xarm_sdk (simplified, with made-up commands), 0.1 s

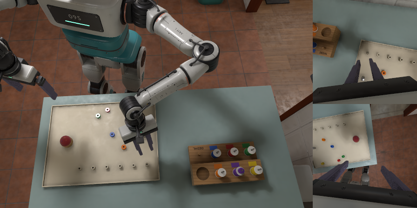R 435 -68 243, 0 0 -100, 0 -100 0, 128. L 512 362 87, 27 22 -94, 62 -79 0, 35. Base. Camera 691 455 1030, -37 -10 -92, -25 97 0
right.set_servo_cartesian([435.3, -67.9, 243.4, -180.0, 0.0, -0.1])
right.set_gripper_position(850)
left.set_servo_cartesian([511.7, 362.3, 87.4, -179.7, -20.1, 38.1])
left.set_gripper_position(232)
base.move(0.0, 0.0, 0.0)

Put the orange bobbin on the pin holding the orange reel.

right.set_servo_cartesian([435.3, -67.8, 243.3, -180.0, 0.0, -0.1])
left.set_servo_cartesian([512.4, 311.1, 72.4, -180.2, -19.9, 36.8])
